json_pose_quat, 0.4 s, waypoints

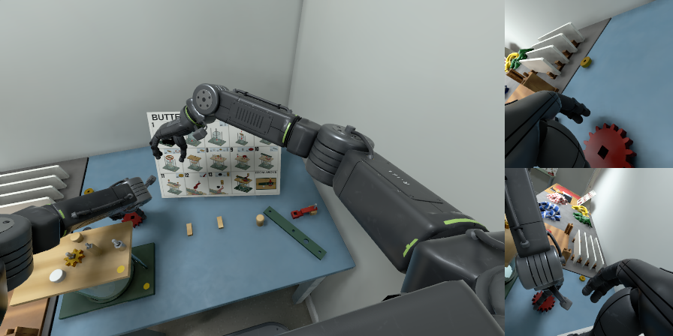R 580 88 263, -15 23 -96, 36 92 16, 46, tips 13 10 104, 20 68 105, 5 69 105, -9 34 55, -18 33 50. L 578 277 36, 0 0 -100, -46 -89 0, 81, tips 12 10 103, 20 -88 104, 5 -88 105, -9 -34 55, -18 -33 50. Base. Camera 128 -18 738, 60 -15 -79, -25 -97 0
{"right": {"position": [0.580, 0.088, 0.263], "rotation": [0.096, -0.177, -0.975, -0.100], "gripper": 0.046, "thumb": [0.013, 0.010, 0.104], "index": [0.020, 0.068, 0.105], "middle": [0.005, 0.069, 0.105], "ring": [-0.009, 0.034, 0.055], "little": [-0.018, 0.033, 0.050]}, "left": {"position": [0.578, 0.277, 0.036], "rotation": [0.001, -0.972, 0.236, -0.001], "gripper": 0.081, "thumb": [0.012, 0.010, 0.103], "index": [0.020, -0.088, 0.104], "middle": [0.005, -0.088, 0.105], "ring": [-0.009, -0.034, 0.055], "little": [-0.018, -0.033, 0.050]}, "base": [0.000, 0.000, 0.000]}

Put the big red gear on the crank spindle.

{"right": {"position": [0.580, 0.088, 0.264], "gripper": 0.045, "thumb": [0.013, 0.011, 0.104], "index": [0.020, 0.069, 0.105], "little": [-0.018, 0.033, 0.048]}, "left": {"position": [0.577, 0.277, 0.013], "rotation": [-0.003, -0.972, 0.236, -0.003], "gripper": 0.068, "thumb": [0.012, 0.000, 0.104], "index": [0.020, -0.078, 0.105], "middle": [0.005, -0.081, 0.105], "little": [-0.018, -0.033, 0.049]}, "base": [0.000, -0.001, 0.000]}
